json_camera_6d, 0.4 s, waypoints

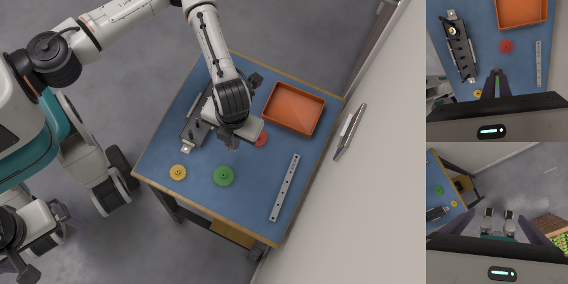R -302 187 844, 3 31 95, -85 51 -14, 128. L 47 0 1120, 4 32 95, 89 42 -18, 10. Base. Camera 1950, -3 -31 -95
{"right": {"position": [-0.302, 0.187, 0.844], "rotation": [0.533, 0.798, -0.280, -0.845, 0.515, -0.143], "gripper": 0.128}, "left": {"position": [0.047, 0.000, 1.120], "rotation": [0.457, -0.847, 0.270, 0.889, 0.421, -0.183], "gripper": 0.010}, "base": [0.000, 0.000, 0.000]}

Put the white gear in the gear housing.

{"right": {"position": [-0.302, 0.187, 0.843], "rotation": [0.533, 0.798, -0.281, -0.845, 0.515, -0.144], "gripper": 0.128}, "left": {"position": [0.002, -0.134, 1.148], "rotation": [0.457, -0.848, 0.269, 0.889, 0.423, -0.175], "gripper": 0.000}, "base": [0.000, 0.000, 0.000]}
